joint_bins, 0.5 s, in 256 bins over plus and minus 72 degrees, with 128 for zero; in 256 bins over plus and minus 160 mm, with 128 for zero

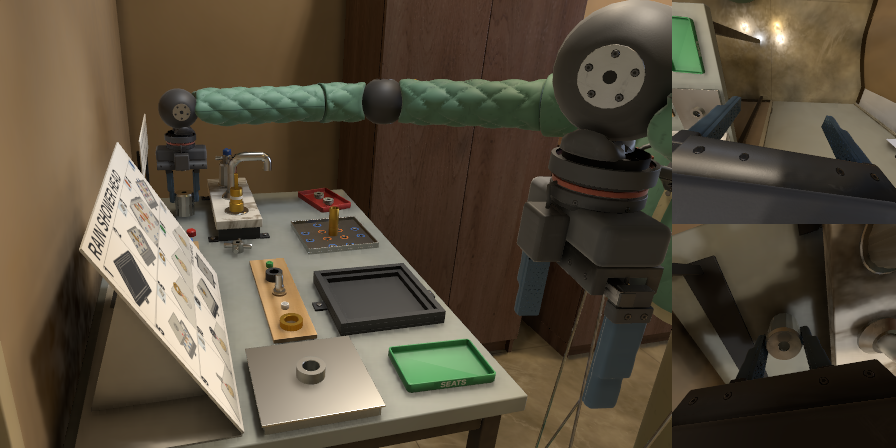R joints 83 38 -82 56 84 -89 -82, 1014 -422 50, 0 0 -100, -98 -17 0, 44. L joints 97 83 -79 125 -80 103 -136, 561 469 252, 0 0 -100, 0 100 0, 110. Torso joints 623. Base. Camera 784 811 493, -10 -92 -38, -99 9 5

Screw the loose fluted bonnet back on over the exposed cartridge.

137 131 128 136 131 119 97 79 128 128 128 128 128 128 128 255 127 128 128 128
